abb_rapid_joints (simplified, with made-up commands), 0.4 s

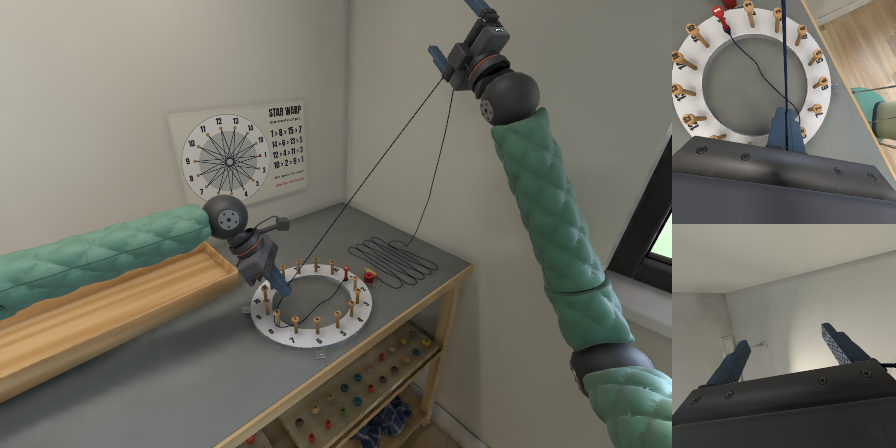R joints 54 32 -12 111 21 -28 -63, 859 -299 597, 77 27 57, 54 19 -82, 100. L joints 78 43 -79 109 98 -69 147, 725 47 85, -5 -50 -86, -99 10 0, 1. Torso joints 563. Base. Head -6 28. Camera 155 -10 550, 88 -9 -47, -10 -100 0
T_ROB_R: MoveAbsJ [53.7,31.6,-12.4,111.3,21.4,-28.1,-63.3], v10, fine, tool0;
T_ROB_R: g_MoveTo 99.7;
T_ROB_L: MoveAbsJ [78.0,43.3,-79.2,109.5,98.2,-69.3,146.7], v10, fine, tool0;
T_ROB_L: g_MoveTo 0.6;
Set_torso [562.8];
Set_base [0.0,0.0,0.0];
Set_head [-5.6,27.5];

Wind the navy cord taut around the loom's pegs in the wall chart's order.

T_ROB_R: MoveAbsJ [57.0,34.8,-12.8,109.5,25.1,-28.4,-63.1], v150, fine, tool0;
T_ROB_L: MoveAbsJ [78.5,37.8,-80.4,108.1,96.3,-68.6,149.0], v150, fine, tool0;
T_ROB_L: g_MoveTo 0.0;
Set_head [-5.7,27.5];
